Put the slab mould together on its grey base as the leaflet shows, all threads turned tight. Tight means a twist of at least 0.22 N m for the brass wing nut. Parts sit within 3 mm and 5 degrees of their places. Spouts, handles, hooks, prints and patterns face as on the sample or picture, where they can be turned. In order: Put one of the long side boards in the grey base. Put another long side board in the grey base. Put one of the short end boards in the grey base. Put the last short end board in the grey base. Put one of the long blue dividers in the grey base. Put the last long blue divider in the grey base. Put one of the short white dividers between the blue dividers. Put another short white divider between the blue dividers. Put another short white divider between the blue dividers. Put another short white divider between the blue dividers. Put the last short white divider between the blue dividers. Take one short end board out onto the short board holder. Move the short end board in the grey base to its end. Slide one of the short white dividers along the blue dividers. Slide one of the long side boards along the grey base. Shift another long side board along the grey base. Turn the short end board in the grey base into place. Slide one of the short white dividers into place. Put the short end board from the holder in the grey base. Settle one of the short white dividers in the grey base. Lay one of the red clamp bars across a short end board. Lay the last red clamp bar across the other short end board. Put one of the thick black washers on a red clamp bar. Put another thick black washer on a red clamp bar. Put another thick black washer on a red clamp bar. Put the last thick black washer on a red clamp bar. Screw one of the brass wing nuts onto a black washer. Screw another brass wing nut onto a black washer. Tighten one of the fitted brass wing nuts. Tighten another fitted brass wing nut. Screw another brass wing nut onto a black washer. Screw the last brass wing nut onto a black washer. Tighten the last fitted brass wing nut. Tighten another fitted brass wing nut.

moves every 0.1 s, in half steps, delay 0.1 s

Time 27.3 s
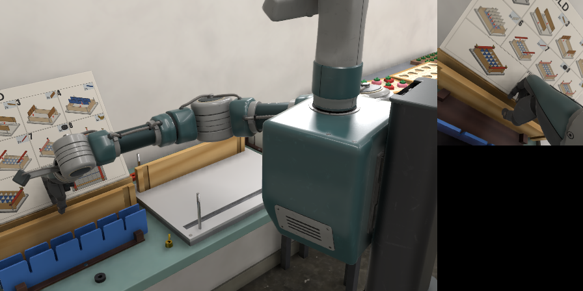C526 R400643473489598514439483577013t515527624i515567625m507543574r490540566l478539560e495598488

hold
R503498497
Rt500502500i500498500
R502502499t501506499i501493499l501500499
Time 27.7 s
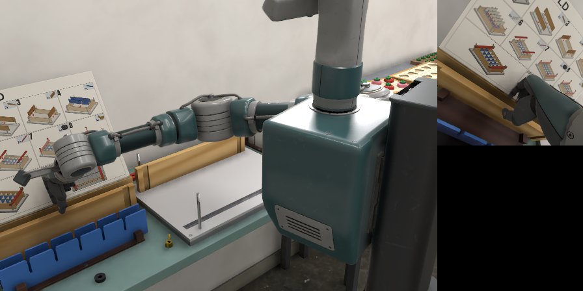C526 R400643474489598514438483577013t515527624i515567625m507543574r490540566l478539560e495598488

R502506499t500501500i500498500l501500500
R502512499
R501518497
R503520497
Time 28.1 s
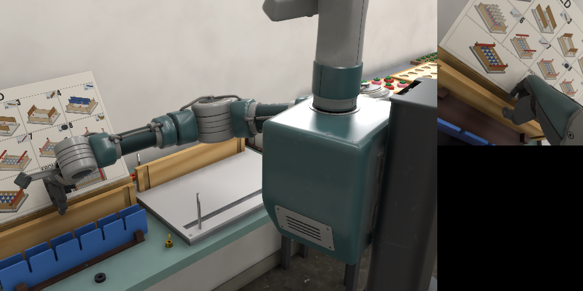C526 R400645474489598514439483577010t515529624i515564625m507543574r490540566l479539559e495599488

R504520499
R503520501501500502500
R502520499
R504514499
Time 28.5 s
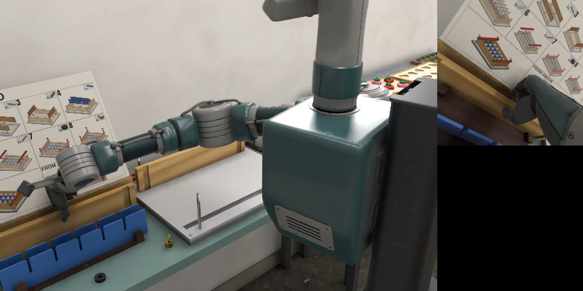C526 R400650474488598514439482577010t515529624i515564626m507543574r490540566l479539559e495602488

R503508497
hold
hold
hold
Rt500504500i501494500
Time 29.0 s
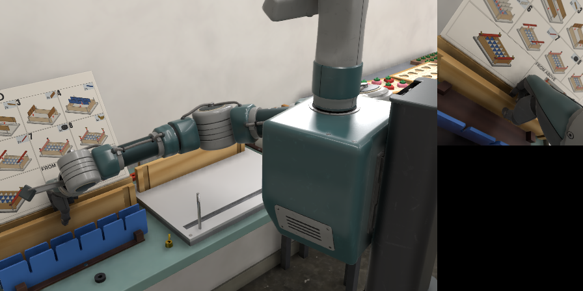C526 R401651474488598514439482577011t515529624i515564626m507543574r490540566l479539559e495603488

hold
Rt500504500i501494500
Rt500504500i500499499
Rt500507498i501491497
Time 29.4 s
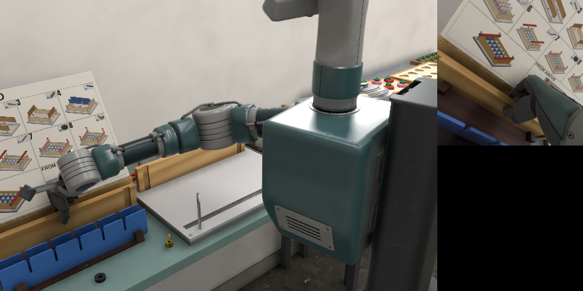C526 R401651474488598514439482577005t515532624i516560626m507543574r490540566l479539559e495603488

R502500499t502523491i504475489m500500498r500500498l500501498
Rt505536482i508462479m500500497r500500497l501500497
Rt505540478i508460475m500500497l501500497
Rm500500497r500500497l501500497
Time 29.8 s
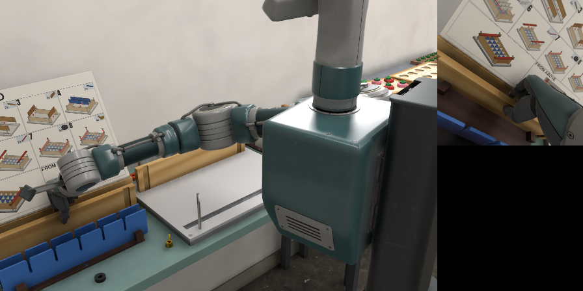C526 R401652474488598514439482577002t516534624i517558625m507543571r490540563l479539557e496603488

Rm500500497r500500497
Ri509460475m500500497l500500498
Rt506538479m500500497r500500497l500500498
hold
Rm500500497r500501497l500501498
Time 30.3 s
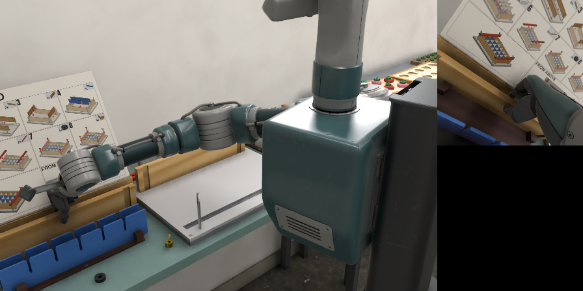C526 R401652474488598514439482577001t515535623i516559625m507543568r490540560l479539554e495603488

hold
hold
R502492499m500501498r500501499l500501499
R502486499
R502474499
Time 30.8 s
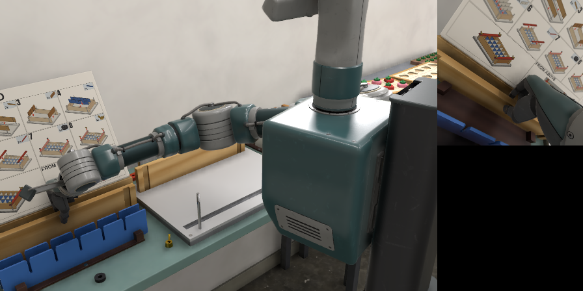C526 R401651474489598514439482577002t515535624i516559625m507544564r490541557l478540552e496603488

R501460497m500501499r500501499l500501499e497472505
R503440497502498499500
R508428498502496499500
R521424500499490498500
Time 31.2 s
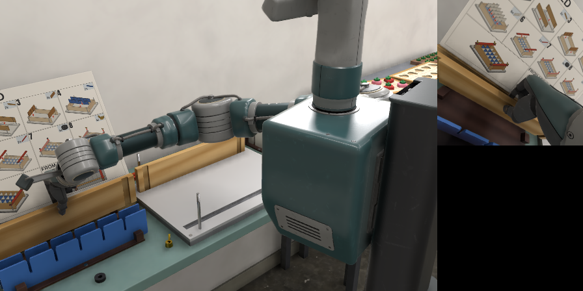C526 R401643474488598514438482576002t515535624i516559625m507545563r490542556l478542551e495598489

R536428501499480496500e524466549
R557438501500468494500e538460568
R575448499501456491500e555464581
R590460499499446490500e572482588
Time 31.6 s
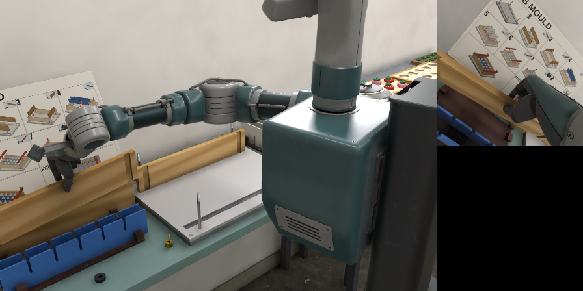C526 R408628473489599513427483566002t515535624i516559625m507545563r490542556l478542551e500590500

R601468500498440488500e585490589
R602472499498438488500e588492579
R602472499497438490500e591494570
R597474503497438490500e598498565
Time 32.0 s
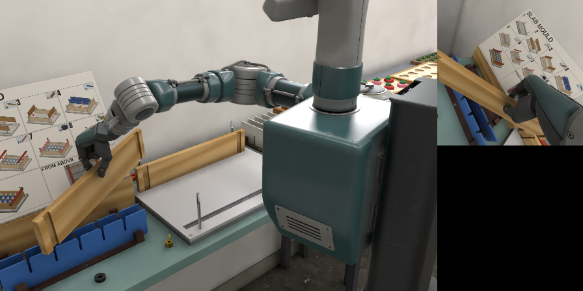C526 R429621474492599509405490530002t515535624i516559625m507545563r490542556l478542551e517586518

R593478508497436490500e594500552
R585480515495436491500
R578484521496438493500
R574488527496438493500
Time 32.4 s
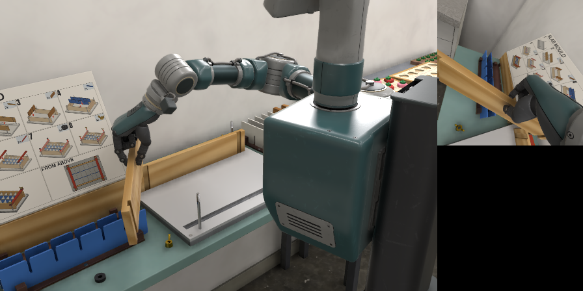C526 R449616476495600504401496484002t515535624i516559625m507545563r490542556l478542551e538586530

R569488533494436494500
R568488535494436495500
R568488535494436495500
R565488534492438496500
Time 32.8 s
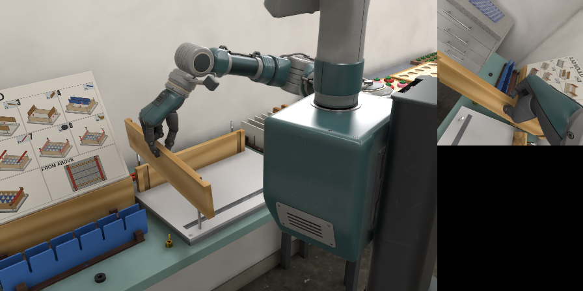C526 R465614483498600500419498441002t515535624i516559625m507545563r490542556l478542551e553589535

R565490534492438496500
R565490534492436496500
R565488534493436498500
R563488535493436498500e507496502
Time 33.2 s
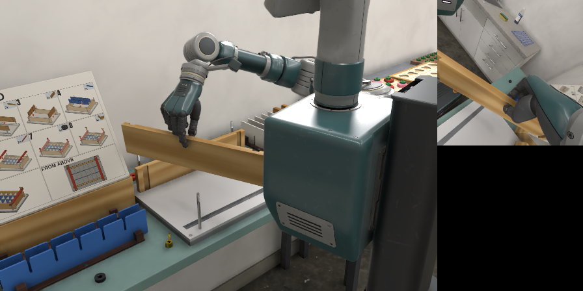C526 R480612491501600496455497411002t515535624i516559625m507545563r490542556l478542551e560592535

R561490535491438499500e507496502
R560488536491438499500e504500501
R559488534491438499500e496502499
R559490534492436500500e498492501
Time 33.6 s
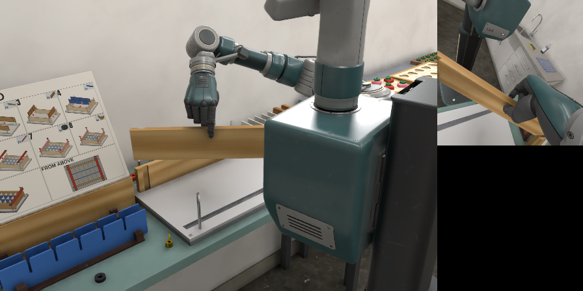C526 R493609499503600491500491400003t515535624i516559625m507545563r490542556l478542551e562592536

R559492534490438501500e516468503
R554500531492444500500
R548516525492452502500
R535538518494462502500e523442499
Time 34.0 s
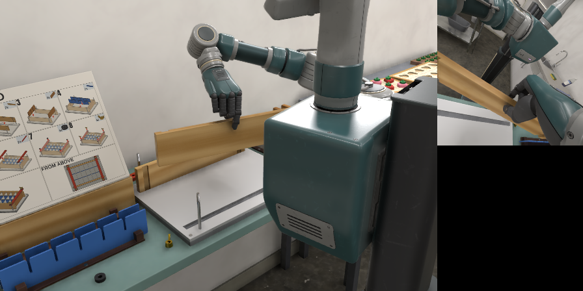C526 R506608506506599488544486411003t515535624i516559625m507545563r490542556l478542551e565585536

R525558513496474499500e515478500
R513578507497486499500e504514501
R505594503e503534501
R502592499e501536502
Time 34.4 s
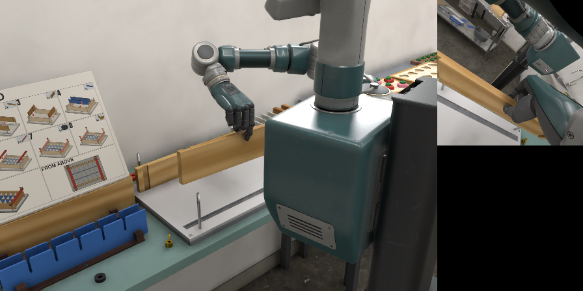C526 R512621510509599485561483423003t515535624i516559625m507545563r490542556l478542551e569580536

R501580497
R499562498501500502500
R499546496
R501526496
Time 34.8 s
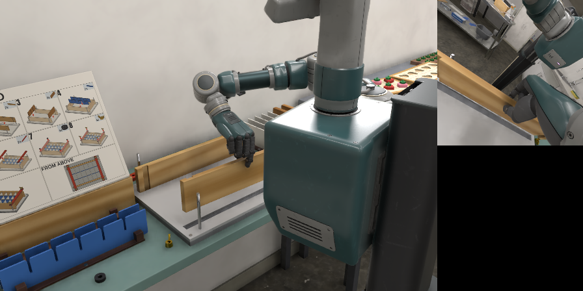C526 R512639510509599485562483423003t515535624i516559625m507545563r490542556l478542551e568588536

R501510497
hold
R499498498
hold
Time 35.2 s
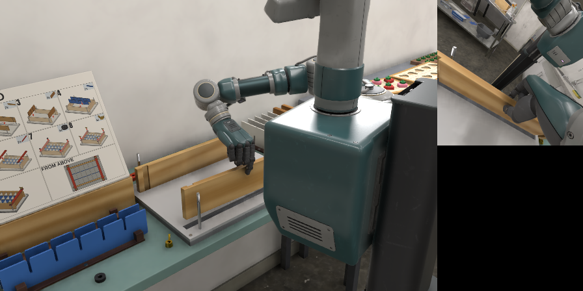C526 R512643510508599485562483423003t515535624i516559625m507545563r490542556l478542551e568589536

hold
hold
hold
hold
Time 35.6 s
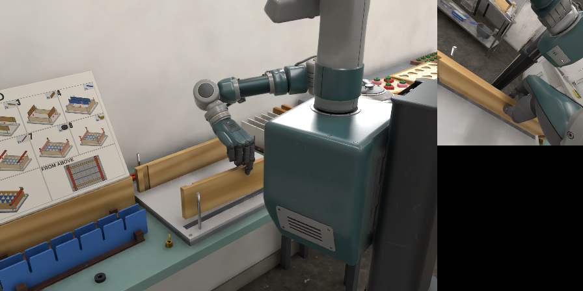C526 R512643510508599485562483423003t515535624i516559625m507545563r490542556l478542551e568589536

R499496496
hold
hold
hold
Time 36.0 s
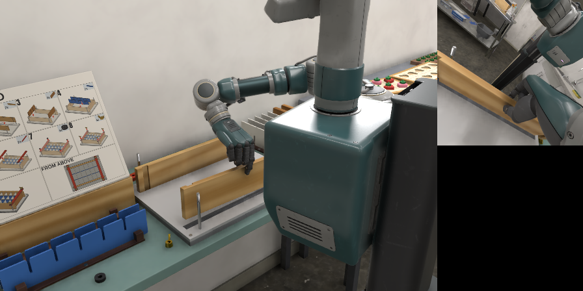C526 R512643510508599485562483423003t515535624i516559625m507545563r490542556l478542551e568589536

R501498496
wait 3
R499498498
R499500498
R499504496502500499500
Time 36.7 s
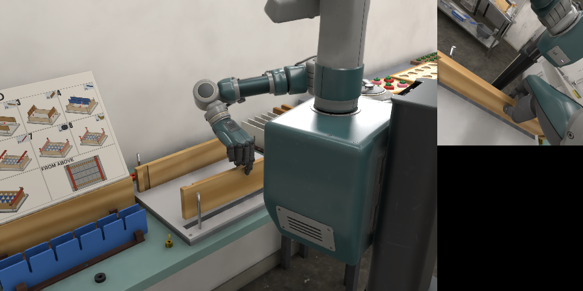C526 R512643510508599485562483423003t515535624i516559625m507545563r490542556l478542551e568589536

R499506496501502497500
R498508494501502497500
R498508494
R499508496502500499500
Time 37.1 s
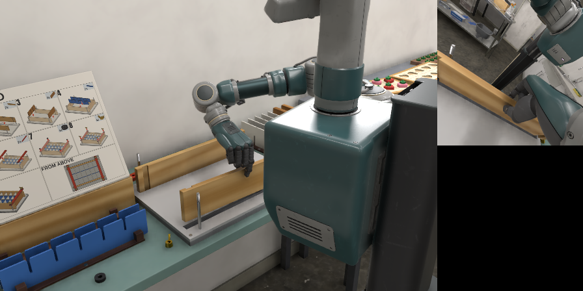C526 R512645510509599486561483422003t515535624i516559625m507545563r490542556l478542551e567590536

R499506496
R499506496500498500500
R499506498500496500500
R501506497502496499500
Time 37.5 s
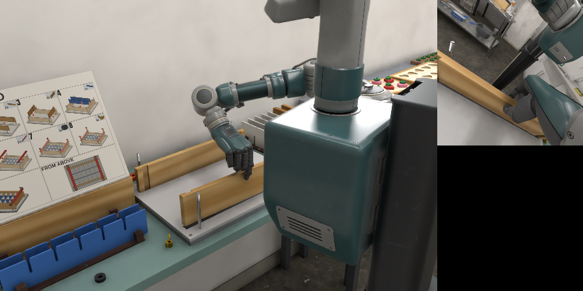C526 R511647509510599487561483423003t515535624i516559625m507545563r490542556l478542551e567591536

R502506499501500497500
R502504499501502497500
R501504497
R499506496502500499500
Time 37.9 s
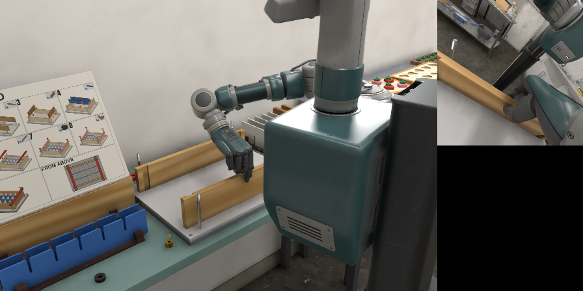C526 R512649510511599487561483423003t515535624i516559625m507545563r490542556l478542551e566592536

R499504496
R499502496
hold
R499498498
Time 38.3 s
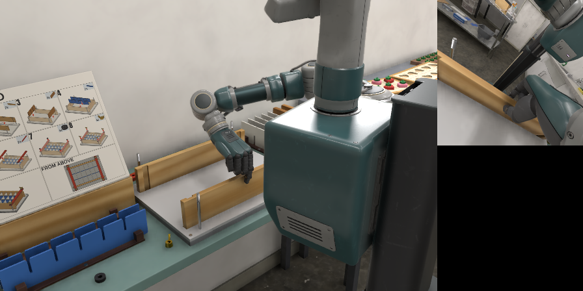C526 R511650510511599488561484423002t515535624i516559625m507545563r490542556l478542551e566592536

hold
R501498497
hold
hold
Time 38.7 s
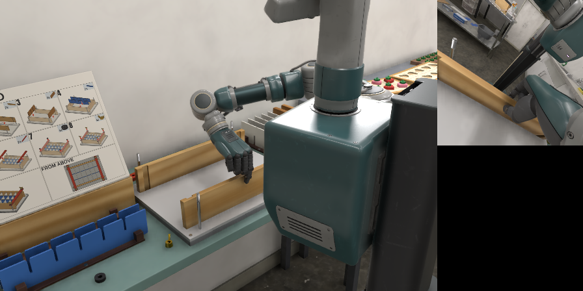C526 R511650510511599488561484423002t515535624i516559625m507545563r490542556l478542551e566592536

hold
R501500497t505534483i508465481
Rt502515495i503484494
Rt500499500i500501500
Rt500499500
Rt500499500i499501500
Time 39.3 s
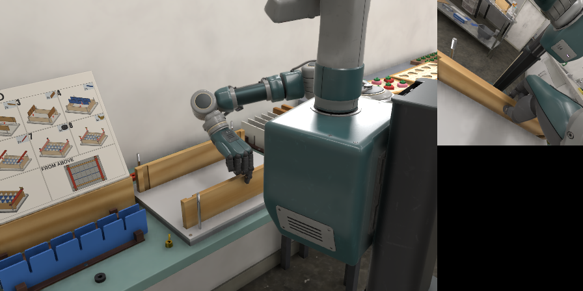C526 R511650510511599488561484423004t515534624i516560626m507545563r490542556l478542551e566592536

Rt500498500i499501500
Rt500495500i499504500m500500501
Rt501494500i500506499m500501503r500498503l500499501
Rt500496500m500498506r500498506l501498505
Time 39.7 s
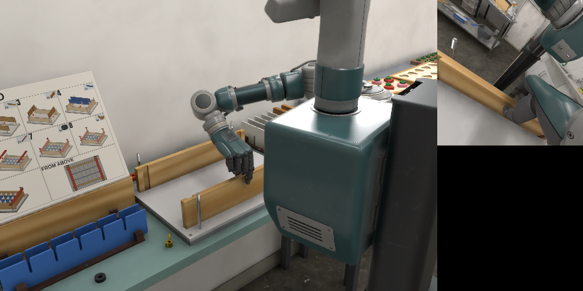C526 R512650510511599488561484423009t515531624i515563626m507545563r490542556l478542551e566592536

Ri500502500m499498508l500498504
Ri500499500l501499506
R499496496m500501503r500500502
R499492498i500499500m500500502r500500502l501500504
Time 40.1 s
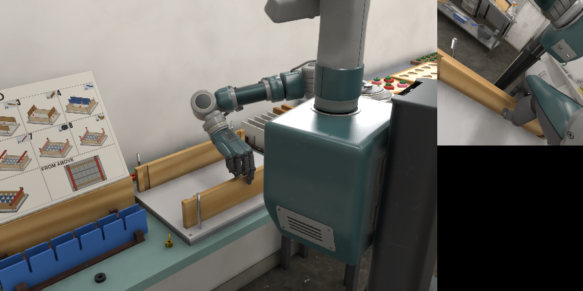C526 R511650510511599488561484423014t515527624i515567625m506543571r490540562l478540556e566592536

R501482497m500500502r500500502l500500502
R501474497r500500502
R499464496502504499500m500500502r500500502
R499458496501508497500
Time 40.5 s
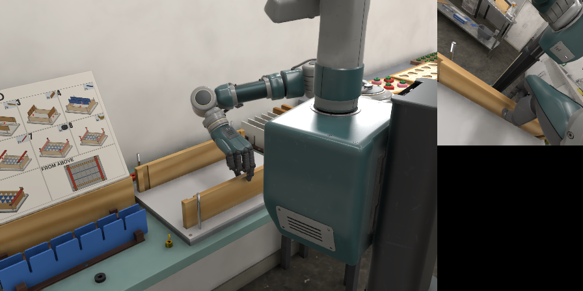C526 R512647510511599488561484423014t515527624i515567625m506543573r490540564l479539559e566591536

R501460497501516497500
R501468497503526497500
R501478497505536496500
R499488498505544494500e534490500
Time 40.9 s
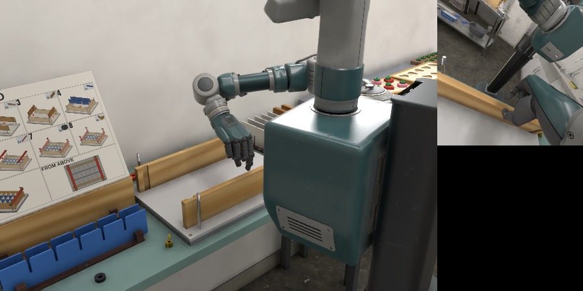C526 R511638510512599488551484416014t515527624i515567625m506543574r490540566l479539559e569588536

R499496498506548494500e537492499
R499498498506550494500
R501498496505544496500
R501500496505536496500
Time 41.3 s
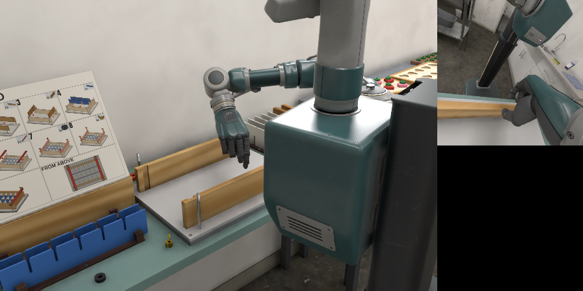C526 R511637510512599488518486403014t515527624i515567625m506543574r490540566l479539559e577587536

R499500498503524497500
R499498498501514497500
R501498497500508500500
hold
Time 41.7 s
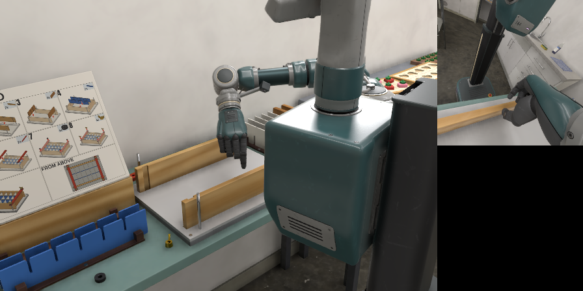C526 R511637510512599488498488401014t515527624i515567625m506543574r490540566l479539559e582587536

hold
R499500496
hold
hold
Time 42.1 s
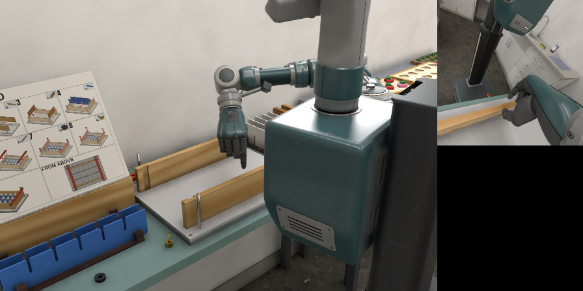C526 R511637510511599488497488401014t515527624i515567625m506543574r490540566l479539559e583587535

Ri500501500
Rt500494502i500509502m499501508
Rt500480502i501520502m499507527
Rt500469500i504529500m498533545
Rt500469497i508528497m501556540
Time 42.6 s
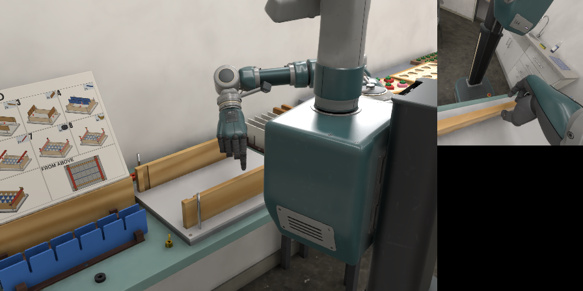C526 R511637510511599488497488401026t515520626i516577627m505544585r490540566l479539559e583587535

Rt500479497i506518497m502547523
Ri504509498m501530504
Rm500514500
hold
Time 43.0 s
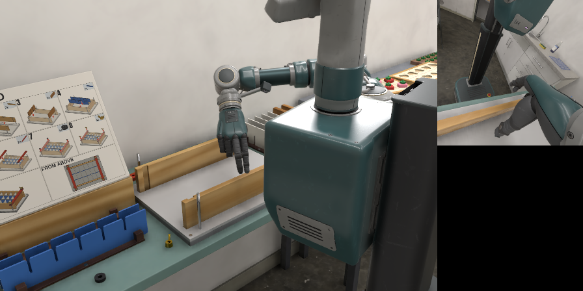C526 R511637510511599488497488401096t515488623i523605624m507598626r490540566l479539559e583587535

hold
R503498503502504499500t500504501i500496501m500494500
R507500510504512499500t500510501i500490501m500488500
R513500521504522499500t500513501i500488501m500488500
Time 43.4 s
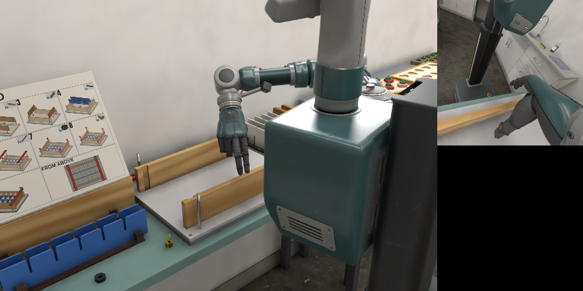C526 R512637510512599488496489401096t515489623i524605625m506604625r490540566l479539559e583587535

R520500531505532496500t500513500i500488500m500488500
R526500544507546496500t500512500i500489500m500488500e561488487
R529500554509554495500t500513500i500489500m500488500
R533500559509558495500t500514500i500489500m500488500
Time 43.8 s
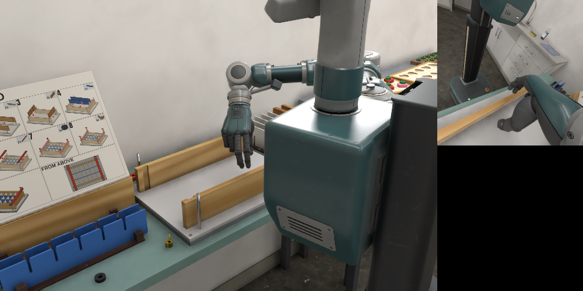C526 R516637517511599489472493404069t515505624i524589626m506588625r490540566l479539559e593586533

R534502561510562497500t500512500i500489500m500488500
R534502563510562497500t500510500i500488500m500488500
R534500561509562495500t500509500i500488500m500495500
R534500561509562495500t500507500i500494500m500494500
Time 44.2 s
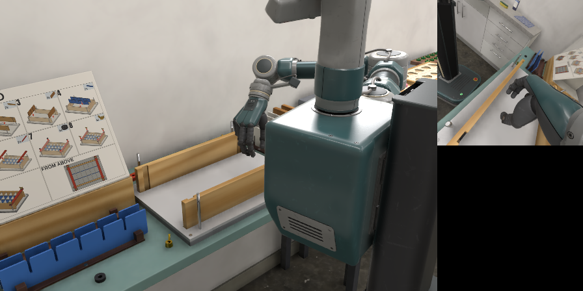C526 R523638531509599490432499427039t515520624i524575626m506573626r490540566l479539559e608585528

R534500561510560497500t500503500i500496500
R534502561510560497500t501502499i500497499m500497499
R536502560508562498500t501513496i499492498m500493497r500500498l500500499
R536500560508562498500t500503499i500498499m500498499r499500500l500499500
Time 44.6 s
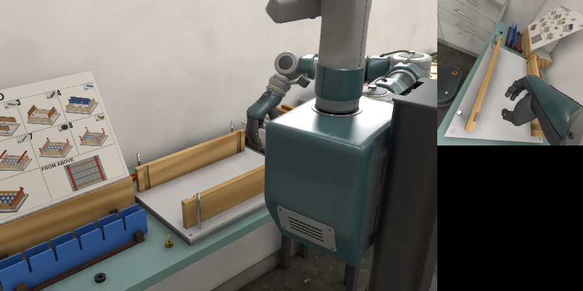C526 R530638546508599492406505465026t515526624i524567625m506567625r490540566l479539559e619585521

R534500561508562498500t501509498i500496499m500495499r500500499l500500499
R532500561508562498500t500494502i501504501m500504502r500500501l500500501
R534500561507562496500r500500501
R536500560507562496500
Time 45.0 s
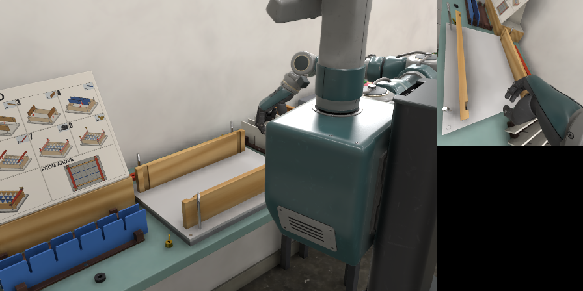C526 R538638560506600493401507512014t516534622i523563624m506563624r490540565l478539559e626585516

R534500561508562498500
R534500561508562500500
R534502561506562498500
R534502561506562498500
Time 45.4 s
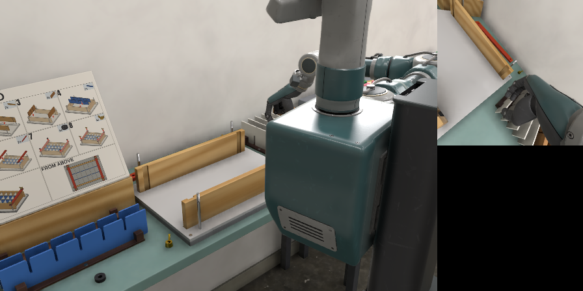C526 R546639574505600495418507556025t515527624i524566625m506567625r490540566l478539560e628585513

R532500561506562498500
R534500561506562498500
R534500561506562498500
R534500561506562500500
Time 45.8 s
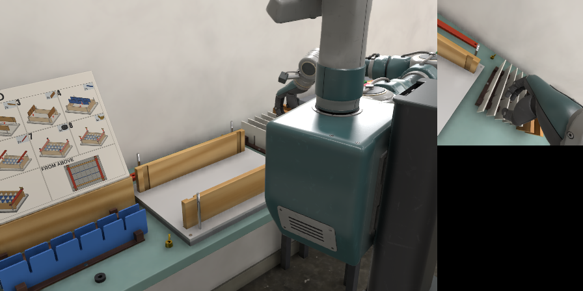C526 R553639588504600496452505588025t515527624i524566625m506567625r490540566l478539560e626585515

R534502561506562500500
R534502561504564499500
R532500561504564499500e456502535
R531500559504562501500
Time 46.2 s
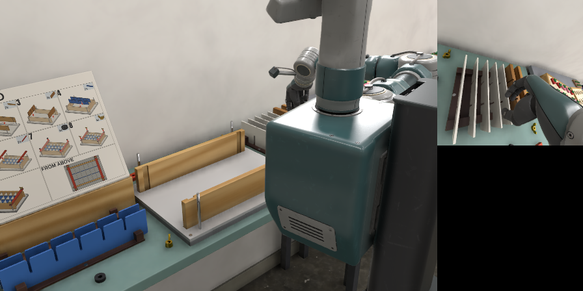C526 R561640602502600498497502600025t515527624i524566625m506567625r490540566l478539560e620586520

R534500561504562501500
R536502560504564499500
R533500559503562501500
R529502554503556501500
